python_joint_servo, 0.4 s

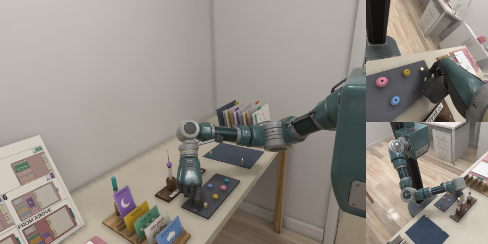R joints 49 25 -53 89 88 -94 -74, 461 -3 10, 2 0 -100, -60 80 -1, 2, tips 17 34 106, 18 57 107, 7 44 65, -10 41 58, -21 40 52. Torso joints 611. Base. Camera 91 488 480, 60 -74 -32, -79 -61 -8
arm.servo_j([0.859, 0.441, -0.924, 1.561, 1.536, -1.643, -1.299])
arm.gripper.move(0.002)
arm.move_thumb(0.017, 0.034, 0.106)
arm.move_index(0.018, 0.057, 0.107)
arm.move_middle(0.007, 0.044, 0.065)
arm.move_ring(-0.010, 0.041, 0.058)
arm.move_little(-0.021, 0.040, 0.052)
torso.move(0.611)
base.move(0.000, 0.000, 0.000)

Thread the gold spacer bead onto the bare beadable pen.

arm.servo_j([0.970, 0.456, -0.866, 1.625, 1.561, -1.663, -1.015])
arm.gripper.move(0.000)
arm.move_thumb(0.019, 0.043, 0.101)
arm.move_index(0.020, 0.047, 0.102)
arm.move_middle(0.007, 0.045, 0.063)
arm.move_ring(-0.010, 0.042, 0.056)
arm.move_little(-0.021, 0.041, 0.051)
